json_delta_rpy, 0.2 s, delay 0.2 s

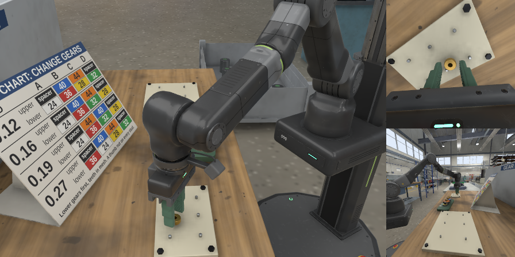R 711 170 39, -1 0 -100, 79 61 -1, 34. Camera 924 622 529, -43 -75 -50, -87 49 0

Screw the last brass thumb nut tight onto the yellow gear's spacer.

{"arm": {"position": {"x": 0.1, "y": -0.5, "z": -2.1}}}
